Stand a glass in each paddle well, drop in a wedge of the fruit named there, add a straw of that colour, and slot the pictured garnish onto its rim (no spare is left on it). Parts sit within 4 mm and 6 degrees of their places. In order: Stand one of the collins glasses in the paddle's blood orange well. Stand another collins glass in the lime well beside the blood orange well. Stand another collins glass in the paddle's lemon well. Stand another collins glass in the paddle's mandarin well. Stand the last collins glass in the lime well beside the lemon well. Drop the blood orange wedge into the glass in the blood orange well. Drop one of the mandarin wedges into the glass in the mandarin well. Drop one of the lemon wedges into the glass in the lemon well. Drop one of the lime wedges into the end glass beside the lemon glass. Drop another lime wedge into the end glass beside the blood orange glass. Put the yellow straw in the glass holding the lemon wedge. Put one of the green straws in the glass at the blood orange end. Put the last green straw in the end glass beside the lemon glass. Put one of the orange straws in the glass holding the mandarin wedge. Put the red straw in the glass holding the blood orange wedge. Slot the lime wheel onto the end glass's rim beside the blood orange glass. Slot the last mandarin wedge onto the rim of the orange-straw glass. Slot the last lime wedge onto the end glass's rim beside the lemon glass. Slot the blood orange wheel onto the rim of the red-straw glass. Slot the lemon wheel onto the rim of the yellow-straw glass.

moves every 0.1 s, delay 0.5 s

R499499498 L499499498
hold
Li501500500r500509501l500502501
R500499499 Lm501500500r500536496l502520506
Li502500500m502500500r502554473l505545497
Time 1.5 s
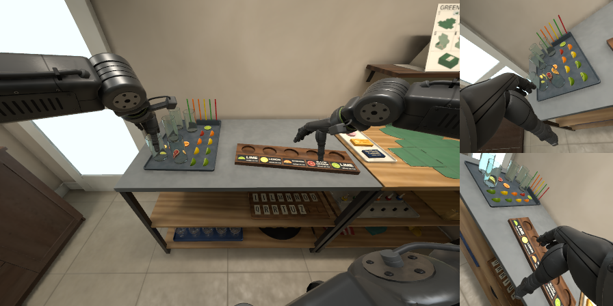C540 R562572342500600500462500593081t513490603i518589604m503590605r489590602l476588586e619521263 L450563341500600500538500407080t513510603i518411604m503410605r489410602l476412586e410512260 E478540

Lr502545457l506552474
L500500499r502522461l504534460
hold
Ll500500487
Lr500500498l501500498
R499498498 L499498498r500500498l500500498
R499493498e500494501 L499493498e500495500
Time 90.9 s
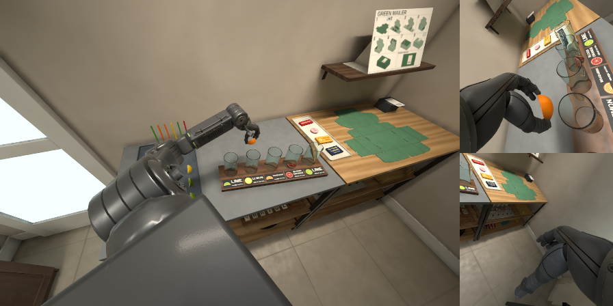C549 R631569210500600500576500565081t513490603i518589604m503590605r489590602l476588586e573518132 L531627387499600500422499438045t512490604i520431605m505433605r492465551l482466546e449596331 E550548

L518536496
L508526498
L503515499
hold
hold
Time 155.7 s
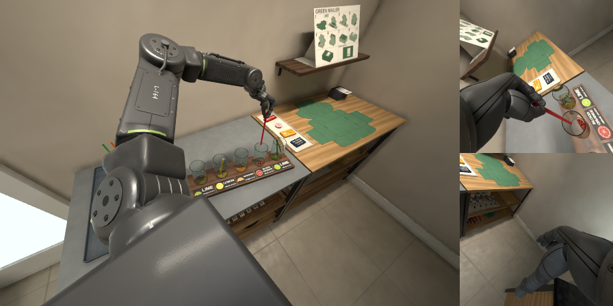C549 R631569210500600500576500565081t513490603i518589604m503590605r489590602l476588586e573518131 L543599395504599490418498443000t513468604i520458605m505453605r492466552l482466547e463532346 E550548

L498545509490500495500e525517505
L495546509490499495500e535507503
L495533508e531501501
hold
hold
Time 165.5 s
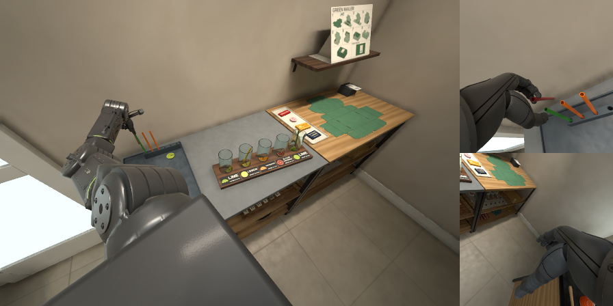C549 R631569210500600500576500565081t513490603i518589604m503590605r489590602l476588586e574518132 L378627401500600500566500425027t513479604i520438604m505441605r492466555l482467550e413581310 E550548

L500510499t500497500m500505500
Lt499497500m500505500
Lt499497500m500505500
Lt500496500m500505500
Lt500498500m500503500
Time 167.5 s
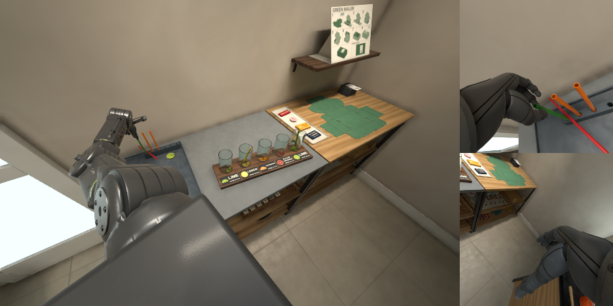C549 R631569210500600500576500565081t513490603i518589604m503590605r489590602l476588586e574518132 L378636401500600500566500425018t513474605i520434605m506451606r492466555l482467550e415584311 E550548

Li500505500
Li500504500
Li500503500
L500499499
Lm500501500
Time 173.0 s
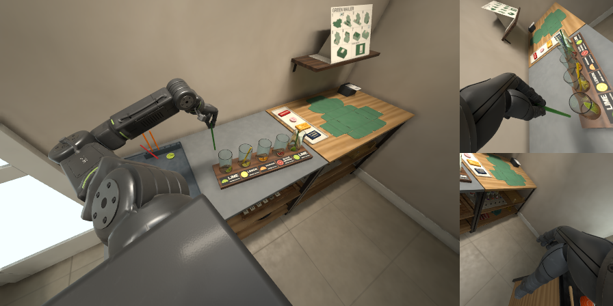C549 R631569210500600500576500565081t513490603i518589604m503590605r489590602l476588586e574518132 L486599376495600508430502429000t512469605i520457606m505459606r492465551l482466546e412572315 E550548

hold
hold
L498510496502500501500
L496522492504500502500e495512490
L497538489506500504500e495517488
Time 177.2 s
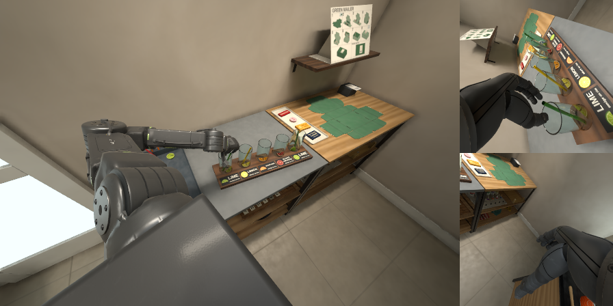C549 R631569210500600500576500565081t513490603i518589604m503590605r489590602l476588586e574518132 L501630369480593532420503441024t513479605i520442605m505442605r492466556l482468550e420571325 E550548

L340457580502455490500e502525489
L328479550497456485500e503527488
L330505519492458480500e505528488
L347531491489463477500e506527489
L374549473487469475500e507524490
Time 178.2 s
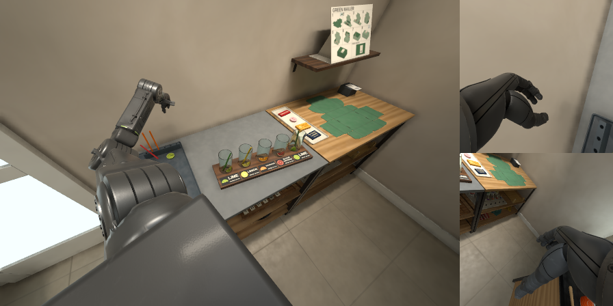C549 R631569210500600500576500565081t513490603i518589604m503590605r489590602l476588586e574518131 L416609420477596514499514401024t513479605i520442605m505442605r492466556l482468550e421585319 E550548

hold
L499501498500499500500
hold
hold
L499509500t500498500i500502500m500501500
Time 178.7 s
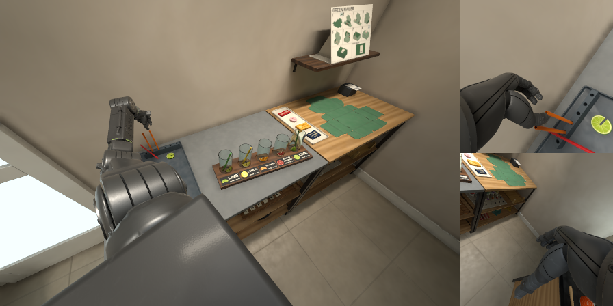C549 R631569210500600500576500565081t513490603i518589604m503590605r489590602l476588586e574518132 L395626409500600500519500402024t513479605i520442605m505442605r492466556l482468550e423591316 E550548

L498519500500500499500t500495500i500506500m500504500
L498526500m500504500
L499526500t500495500i500506500m500504500
L500519499t500495500i500506500m500504500
Lt500495500i500506500m500504500
L500504499t500495500i500506500m500505500
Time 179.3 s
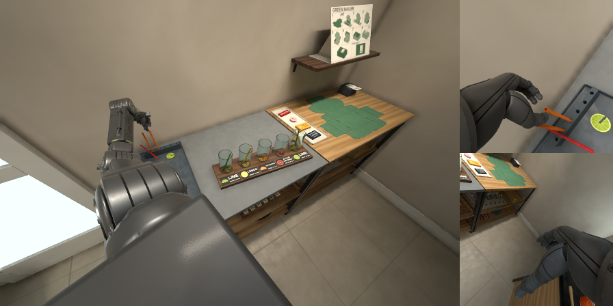C549 R631569210500600500576500565081t513490603i518589604m503590605r489590602l476588586e574518132 L394628408500600500520500402024t513479605i520442605m505442605r492466556l482468550e423591316 E550548

Lt500495500i500506500m500505500
Lt500495500i500505499m500505500
Lt500495500i500504499m500505500
L500497499t500496499i499503499m500501499r500500499
L500487499t500495497m500501498r500500498l500499498
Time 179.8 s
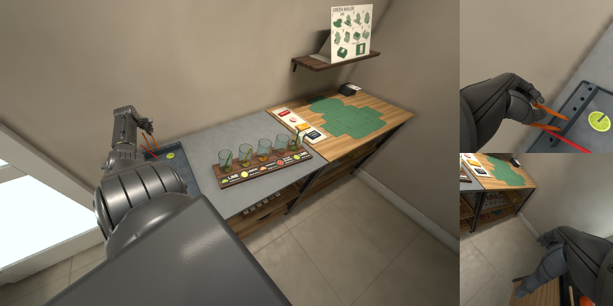C549 R631569210500600500576500565081t513490603i518589604m503590605r489590602l476588586e574518131 L394636409501600500520500402009t513472605i520452606m505449605r492466556l482468550e425593317 E550548

L500475499r500500497l501500498
L500462498t500494498i500503499m499505498l501500498
L502455495r500500498l500499498
L508455484
L514459474i499503499m500504499r500499498e486506476
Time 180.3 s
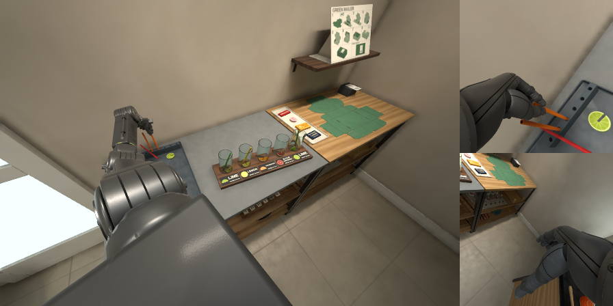C549 R631569210500600500576500565081t513490603i518589604m503590605r489590602l476588586e574518132 L394636409501600500520500402000t513468605i520458605m506453606r492466556l482468550e425593317 E550548

L520464474500502500500e482502473
L528469480500505501500e479493477
L544474488500511501500e476483480
L561479492500516501500e474474484
L576484494500520501500e478474490
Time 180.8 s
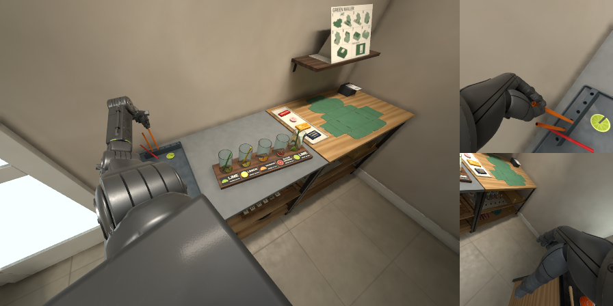C549 R631569210500600500576500565081t513490603i518589604m503590605r489590602l476588586e574518132 L395624407501600500520500402000t513466604i520459605m505453605r492466552l482466547e422591315 E550548

L584488494499522500500e487480498
L588490493500523500500e496488506
L589491493500524500500e502491512
L589491494500524500500
L589491494500524500500
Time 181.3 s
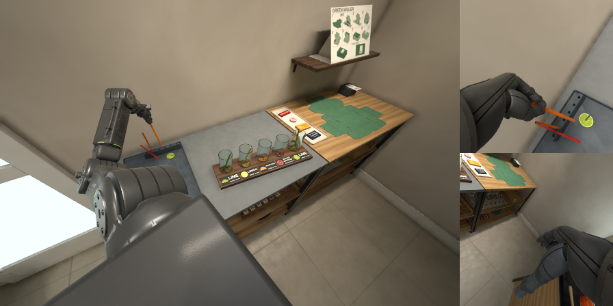C549 R631569210500600500576500565081t513490603i518589604m503590605r489590602l476588586e574518132 L407612401499600501512501401000t513467605i520460605m505453606r492465551l482466547e415589306 E550548

L588491494500524500500
L588491494501524501500
L588491494501524501500
L588491494501524501500e518467538
R500500499 L588491494501524501500e522461540
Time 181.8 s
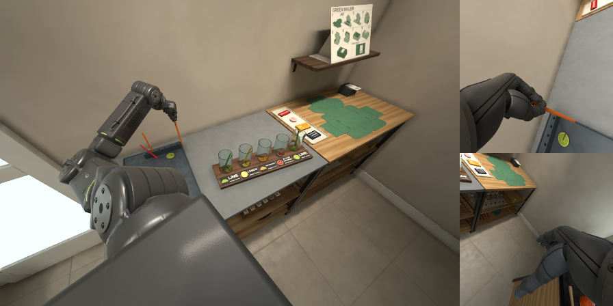C549 R631569210500600500576500565081t513490603i518589604m503590605r489590602l476588586e574518132 L436607400497600502485502401000t513467605i520460605m505453606r492465551l482466547e412583308 E550548

L588491494501524500500
L587491494501523500500
L586490494501523500500
L585490494501523501500e556416539
L585490494501523501500e568424534
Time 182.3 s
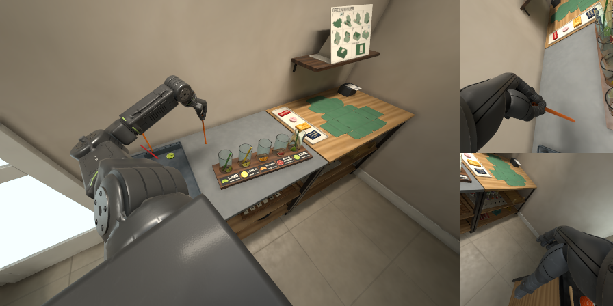C549 R631569210500600500576500565081t513490603i518589604m503590605r489590602l476588586e574518132 L470604398496600503455501411000t513467605i520460605m505453606r492465551l482466547e417575320 E550548

L586491494501523501500
L588492494501523500500t499495499
L583495494501522499500
L575497494501520499500e570485512
L561501495501516499500e560493508
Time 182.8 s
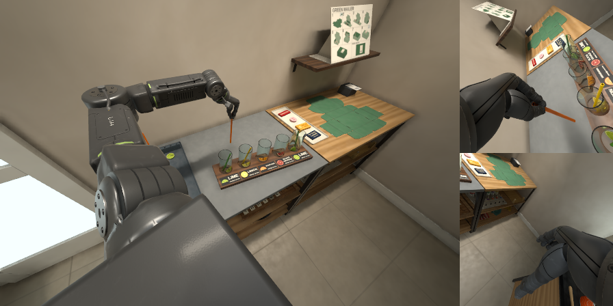C549 R631569210500600500576500565081t513490603i518589604m503590605r489590602l476588586e574518131 L508601396495600506427501431000t513467605i520460605m505453606r492465551l482466547e431550337 E550548

L547503496501512499500e548496504
L530503498501508499500
L515501499501504499500
hold
hold
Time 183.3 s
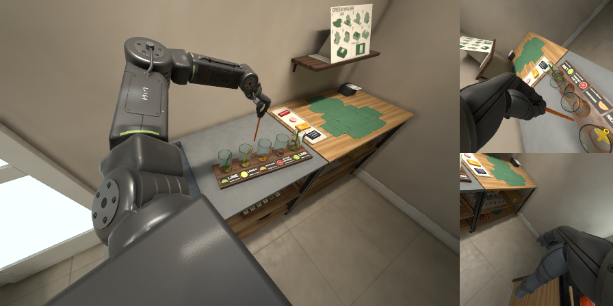C549 R631569210500600500576500565081t513490603i518589604m503590605r489590602l476588586e573518131 L539598395495600508411499455000t513467605i520460605m505453606r492465551l482466547e458533346 E550548

hold
hold
L500500499
R499504499e502505501 L500504499e501505500
R499511499e501512500 L499511499e501512500
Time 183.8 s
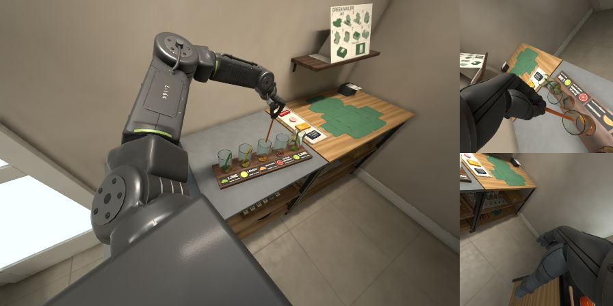C549 R631569210500600500576500565081t513490603i518589604m503590605r489590602l476588586e573518131 L551599394496600509406500465000t512467605i520460605m505453606r492465551l482466547e470532347 E550548

R499521499e502521500 L499520499e501521500
R499529499e502526501 L499529499e502528501
R499533499e502529501 L499533499e502531501
R499533499e502530501 L499533499e502531501
R499530499e501530501 L499530499e501530500
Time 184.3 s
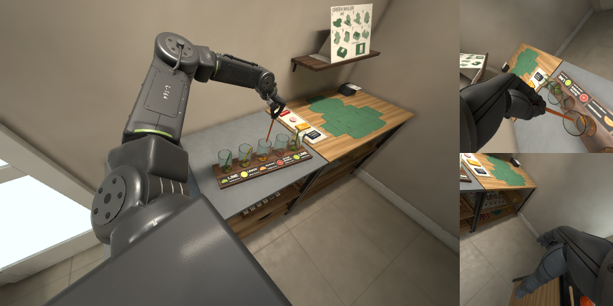C549 R631569210500600500576500565081t513490603i518589604m503590605r489590602l476588586e573518131 L552600394497600509406500466000t512467605i520460605m505453606r492465551l482466547e471532347 E550548

R498530499e501530501 L499529499e501531500
R498529499e501531501 L499529499e501531500
R499529499e502531500 L499529499e501531500
R499526499e502530500 L499525499e500529500
R499519500e501525501 L499518499e500524500
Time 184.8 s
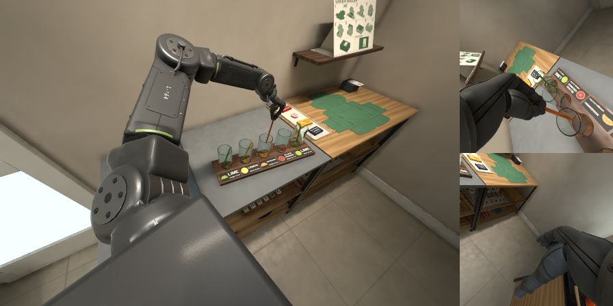C549 R631571210500600500576500565081t513490603i518589604m503590605r489590602l476588586e573517131 L552601394497600509406500465000t512467605i520460605m505453606r492465551l482466547e471531347 E550548

hold
R499504499
hold
hold
R499500499
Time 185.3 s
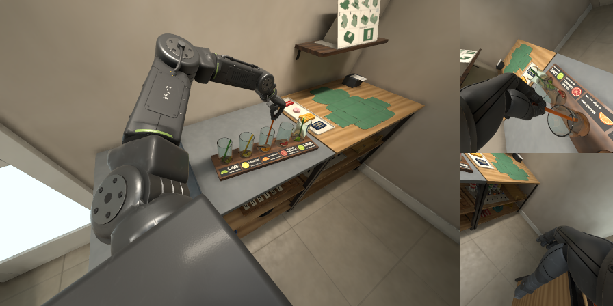C549 R631570210500600500576500565081t513490603i518589604m503590605r489590602l476588586e573518131 L552601394497600509406500465000t512467605i520460605m505453606r492465551l482466547e471532347 E550548

L499500500
hold
L500503497503500501500
L503511491510500504500
L505518485517500506500e524474491
L506525480522501508500e531474490
L507526480522501507500t499497499i500501500m500503499
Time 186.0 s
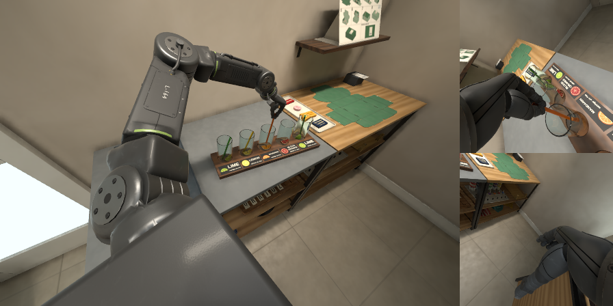C549 R631569210500600500576500565081t513490603i518589604m503590605r489590602l476588586e573518131 L552599394497600509406500465000t512467605i520460605m505453606r492465551l482466547e470532347 E550548

L505523485517502505500t500499500i500501500m500501500
L503518492511501502500t500501500i500499500m500499500
L500513498t500502500i500498501m500498500
Lt500502499i500496500m500498499
L498504500t500503500i500496501m500497500
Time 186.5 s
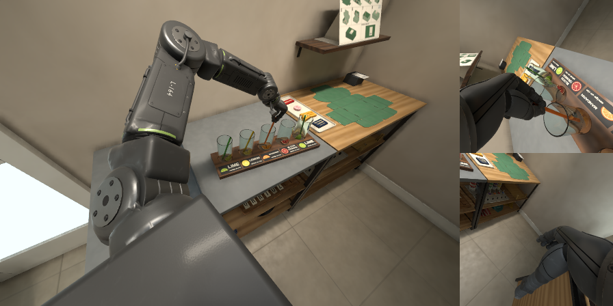C549 R631569210500600500576500565081t513490603i518589604m503590605r489590602l476588586e573518131 L553604392491597523406499465000t512467605i520460605m505453606r492465551l482466547e476526345 E550548

Lt500507500i500490499m500492499r500500501l500500501
Lt500510500i500482499m500487499r500500502
L500499499i500481499m500487499
L500496499i499484499m500491499l500500501
L500491497i499495500m500499500r499500502l500500501
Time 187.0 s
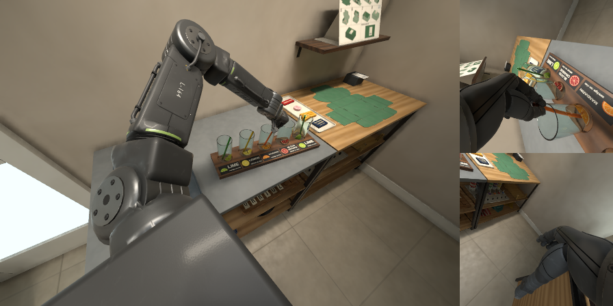C549 R631569210500600500576500565081t513490603i518589604m503590605r489590602l476588586e573518131 L554611389487592538406501466001t512469605i520458605m505451606r492465551l482466547e480527345 E550548

L501484494i500503501m500505501l500500501
L501481493i501506502m500507501l500500501
Li501505501r500500501
hold
L499497498r500501501
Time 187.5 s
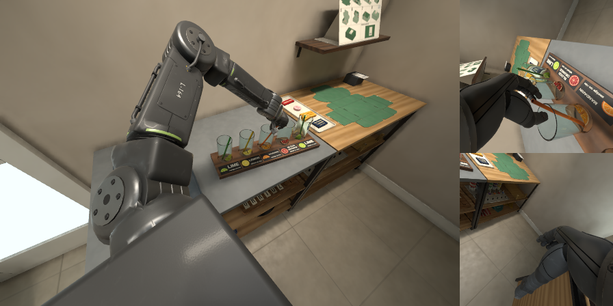C549 R631569210500600500576500565081t513490603i518589604m503590605r489590602l476588586e573518132 L554611389487592538406501466029t512478605i520438604m505436605r492465553l482466548e480527345 E550548

hold
hold
hold
L498499501
L495496507501499500500
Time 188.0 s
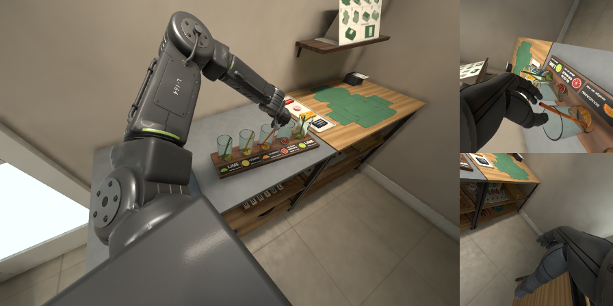C549 R631569210500600500576500565081t513490603i518589604m503590605r489590602l476588586e573518132 L555606387487591538406501466024t512479605i520442606m505442606r491466555l481466549e479524344 E550548

L487490520502496499500e488505503
L475482537504492499500e476510505
L457475555504488498500e462516507
L435471571505484499500e450522506
L408471580503480500500e438529503
L380475582500477501500e430537499
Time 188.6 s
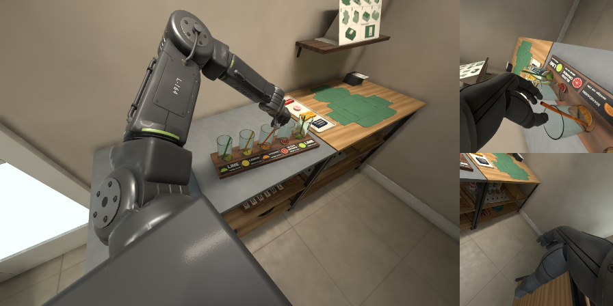C549 R631569210500600500576500565081t513490603i518589604m503590605r489590602l476588586e573518132 L554605388487591539406501466024t512479605i520442605m505442606r491466555l481466549e479523344 E550548

L352485575496476501500e423544492
L327500560491476501500e420550483
L309517538486477499500e421554474
L301535511482480496500
L304550483481484492500e431558457
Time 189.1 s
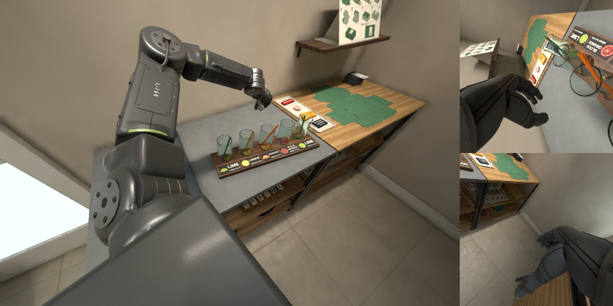C549 R631569210500600500576500565081t513490603i518589604m503590605r489590602l476588586e573518131 L537597408482590540413504452024t512479605i520442605m505442606r491466555l481466549e464529346 E550548

L317562458482489488500
L336568439485492486500
L361567427490495484500e459553447
L388564424493497485500e470544451
L414556428497498487500e477536457
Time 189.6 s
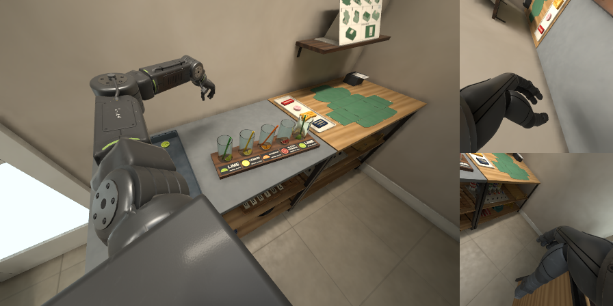C549 R631569210500600500576500565081t513490603i518589604m503590605r489590602l476588586e573518131 L465599429473595518433496426024t512479605i520442605m505442606r491466555l481466549e434548339 E550548

L439544441499498490500
L461530458500499493500
L479516475
L491507488
hold
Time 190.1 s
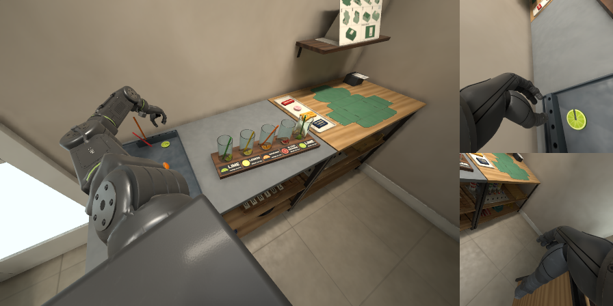C549 R631569210500600500576500565081t513490603i518589604m503590605r489590602l476588586e574518132 L409624406492600500439495421024t512479605i520442605m505442606r491466555l481466549e415570320 E550548

hold
hold
hold
hold
L501499500
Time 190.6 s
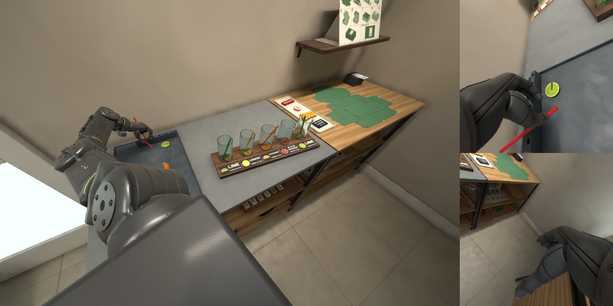C549 R631569210500600500576500565081t513490603i518589604m503590605r489590602l476588586e574518132 L396634393500600501439501421024t512479605i520442605m505442606r491466555l481466549e411578310 E550548

L502499500
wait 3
L500499499500499500500t500502500i500498500m500498500
hold
L499499499
hold
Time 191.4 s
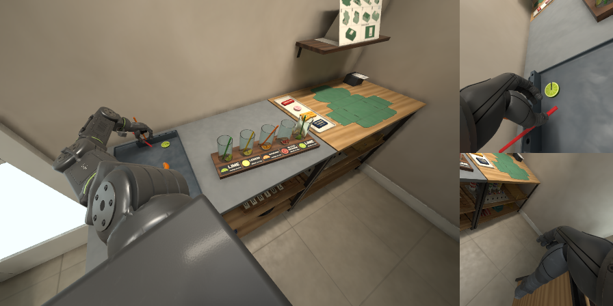C549 R631569210500600500576500565081t513490603i518589604m503590605r489590602l476588586e574518132 L396634393500600500439500421024t512479605i520442605m505442606r491466555l481466549e411578310 E550548

hold
hold
L500508499
L500516498
L500520498
L500520499t500496500i500503500m500503500l501501501
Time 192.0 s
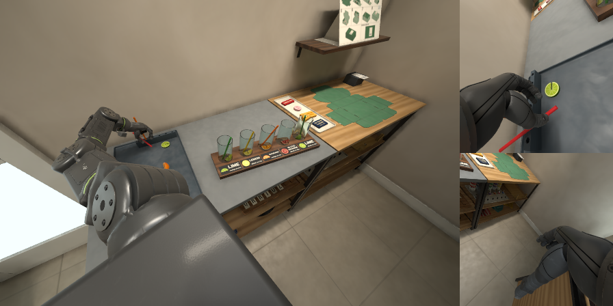C549 R631569210500600500576500565081t513490603i518589604m503590605r489590602l476588586e574518132 L396634392500600500440500420028t512481605i520440605m505440606r491466555l481466549e411578310 E550548

L501518499t500494500i500506500m500506500
L501516499499500500500t500494500
Lt500495500i500506500m500506500
L500505499t500495500i500506500m500506500
Lt500495500i500506500m500506500
Lt500495500i500506500m500506500
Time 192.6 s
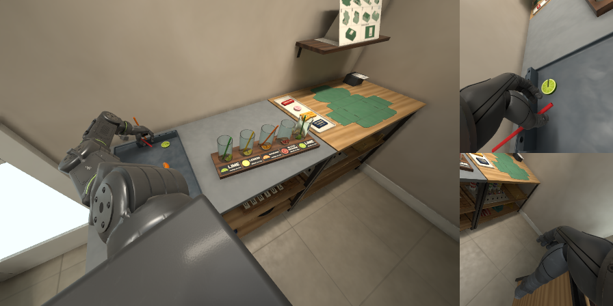C549 R631569210500600500576500565081t513490603i518589604m503590605r489590602l476588586e574518132 L396639392500600500440500420027t512481605i520441605m505441606r491466556l482466549e413580311 E550548

Lt500495500i499506500m500506500
Li499506500m500506500
Lt500495498i499502499m500502498
Lt501493497i499502498r500500498l500500498
hold
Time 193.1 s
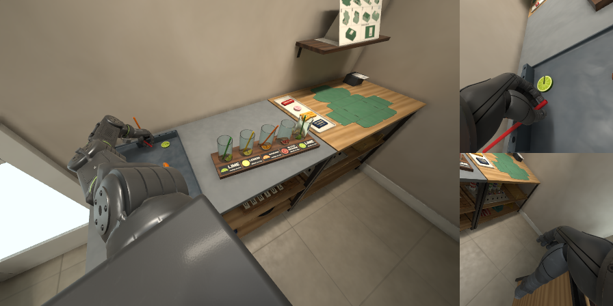C549 R631569210500600500576500565081t513490603i518589604m503590605r489590602l476588586e574518132 L396643392500600499440500420009t513472605i520450606m505450606r491467556l482467550e415581313 E550548

Lt501494498i500501498m500502499r500500497
L501499499l500500498
L503496497
L506492493
L510487487i499503499r500499499
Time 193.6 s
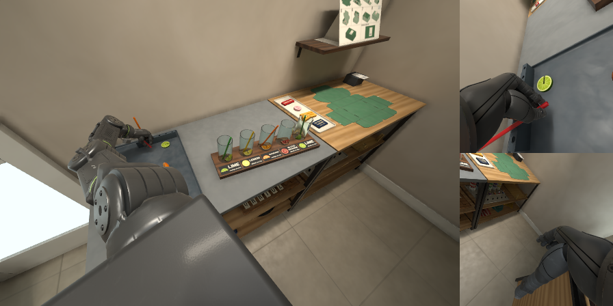C549 R631569210500600500576500565081t513490603i518589604m503590605r489590602l476588586e574518132 L396643392500600499440499420004t512471605i520454607m505453606r491467555l482467549e415581313 E550548

L514484482
L519480475e480505456
L524476469e484512451
L528472465e490519449
L532469463e493517451
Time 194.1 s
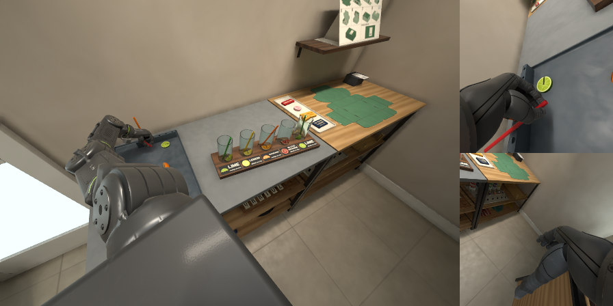C549 R631569210500600500576500565081t513490603i518589604m503590605r489590602l476588586e574518132 L397643391500600499440499420004t513470604i520453605m505453606r491467552l482467547e414581311 E550548

L536466463
L539463465
L536462470
L533463477500500498500
L535465489500497494500
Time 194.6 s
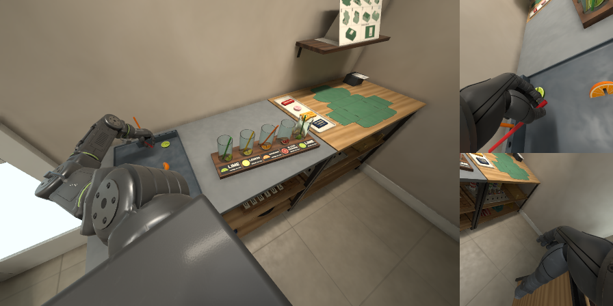C549 R631569210500600500576500565081t513490603i518589604m503590605r489590602l476588586e574518132 L404635383500600499440499420004t513470604i520453605m505453606r491466552l482467546e407584295 E550548

L542467501501493489500
L554468511501489483500
L565469517501486479500
L573470519502484476500
L576471520502483475500e519526521
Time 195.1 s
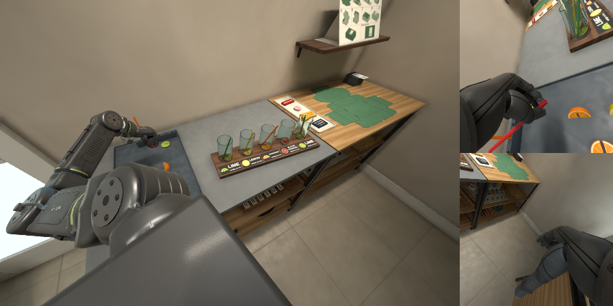C549 R631569211500600500576500565081t513490603i518589604m503590605r489590602l476588586e574518132 L418621370499600500440500420004t513470604i520453605m505453606r491466552l482467546e404586280 E550548

L578472520502483475500e522529524
L579473520502482474500
L579473520502482474500
L579474520503482474500
L579474520503482474500
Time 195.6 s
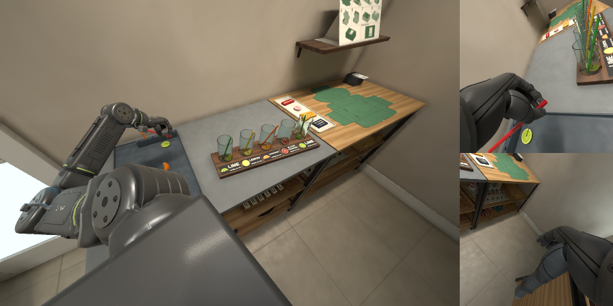C549 R631569211500600500576500565081t513490603i518589604m503590605r489590602l476588586e574518132 L439609374519598503453512412004t513470604i520453605m505453606r491466552l482467546e406588283 E550548

L579474520503482474500
L580474519503482474500
L580474519503482474500
L580474519503482474500t500496499i500502499m500503498r500499499
L580474520503482474500
